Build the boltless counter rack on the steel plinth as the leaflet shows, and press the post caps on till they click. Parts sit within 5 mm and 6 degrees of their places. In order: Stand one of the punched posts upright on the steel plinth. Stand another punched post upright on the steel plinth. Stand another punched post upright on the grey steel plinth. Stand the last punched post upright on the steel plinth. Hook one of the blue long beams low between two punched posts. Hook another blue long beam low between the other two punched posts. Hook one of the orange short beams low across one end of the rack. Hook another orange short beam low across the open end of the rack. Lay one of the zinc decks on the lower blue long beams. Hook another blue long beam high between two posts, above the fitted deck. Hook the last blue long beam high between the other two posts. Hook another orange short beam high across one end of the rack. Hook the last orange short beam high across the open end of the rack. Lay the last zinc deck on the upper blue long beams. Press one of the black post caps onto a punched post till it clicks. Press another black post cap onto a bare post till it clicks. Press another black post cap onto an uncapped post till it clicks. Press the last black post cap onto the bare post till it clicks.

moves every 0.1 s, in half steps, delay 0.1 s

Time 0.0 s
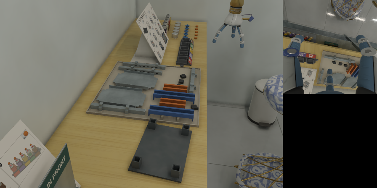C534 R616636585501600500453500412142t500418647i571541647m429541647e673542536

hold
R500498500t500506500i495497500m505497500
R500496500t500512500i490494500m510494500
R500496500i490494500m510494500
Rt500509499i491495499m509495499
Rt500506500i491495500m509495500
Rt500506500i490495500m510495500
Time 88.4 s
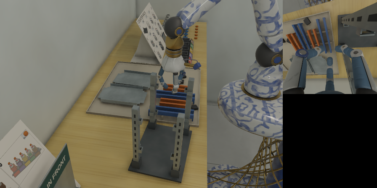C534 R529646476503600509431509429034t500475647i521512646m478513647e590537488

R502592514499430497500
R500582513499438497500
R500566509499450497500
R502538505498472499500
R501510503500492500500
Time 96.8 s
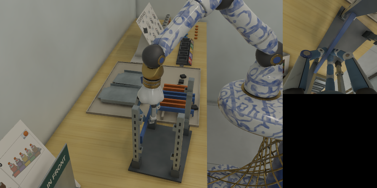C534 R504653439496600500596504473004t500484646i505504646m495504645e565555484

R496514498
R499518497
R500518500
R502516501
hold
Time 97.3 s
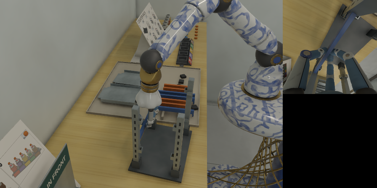C534 R503658439495600500595505470004t500484646i505504646m495504645e563557483

R500502500
hold
hold
Rt500511495i487492491m512492492
Rt500499500i499500500m501500500
Ri501500500m499500500
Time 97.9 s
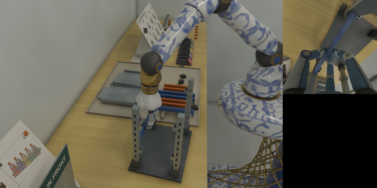C534 R503659439495600500595505470004t500484646i506504646m495505645e563557483

Rt500499500i501501500m499501500
Rt500499499i501501499m498501499
Rt500498499i502501499m498501499
Rt500495499i508503499m493503500
Rt500496500i508503500m492503501
Rt500498501i507503501
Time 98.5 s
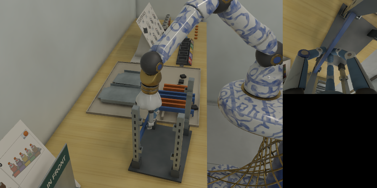C534 R503659439495600500595505470015t500479646i511507646m490507645e563557483

Rt500502501
Rt500504501m498501501
Rt500503500
Ri501500500
hold
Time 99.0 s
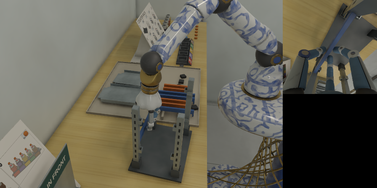C534 R503659439495600500595505470022t500481647i516509647m484510647e563557483

hold
R500482500t500499500i501501500m499500500
R497466501
R484466506
R466474510
R444480515
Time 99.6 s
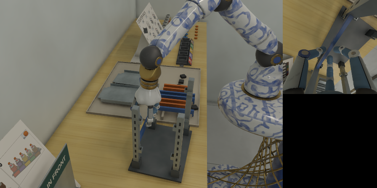C534 R501653440495600500595505470024t500480647i517510647m483510647e563557484

R431478520
R426468524500504500500
R432450525502510501500
R464422520502520501500
R499398515502530501500
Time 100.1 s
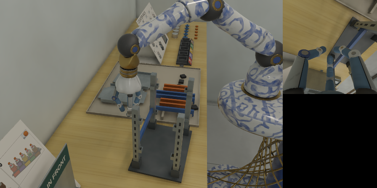C534 R483643446496600501593504465024t500480647i517510647m483510647e558564483

R518386518501536503500
R528392525502540501500
R547414540501546498500
R568440557501550498500
R582466570503550499500
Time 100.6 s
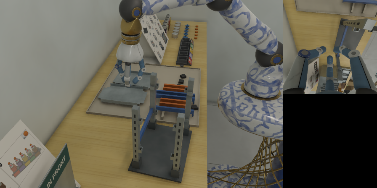C534 R491616454495600503574506433024t500480647i517510647m483510647e571549487

R586490575503548499500
R585500572501546498500
R581500568501542498500
R558500550501532498500
R538502532502520496500
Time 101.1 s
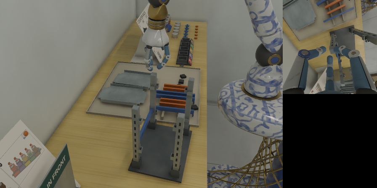C534 R513613472496600506540507409024t500480647i517510647m483510647e593535493

R532506526502518496500
R536512531501522498500
R545536540501528498500
R550564544503536499500
R537590533503534499500
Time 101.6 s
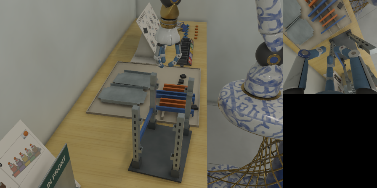C534 R524619481499600507518507402024t500480647i517510647m483510647e602532493

R520608518500526500500
R510614511500522500500
R509612509502522501500
R512612508502522501500
R512610508500522500500
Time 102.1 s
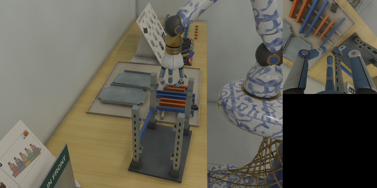C534 R529649486501600509493509401024t500480647i517510647m483510647e589537495

R507594508499518502500
R506574505501514503500
R505540503
hold
hold
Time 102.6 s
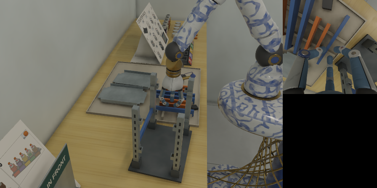C534 R531668487502600509481509402024t500480647i517510647m483510647e580542494

hold
hold
hold
R500500500
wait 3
R502514501
R502528501
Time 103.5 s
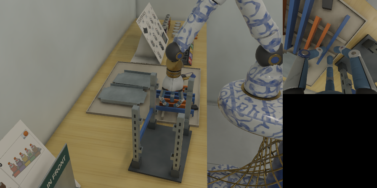C534 R531670487501600509481509402024t500480647i517510647m483510647e579543494

R501530503
R501526503
R501526503
R500524500
R502514501
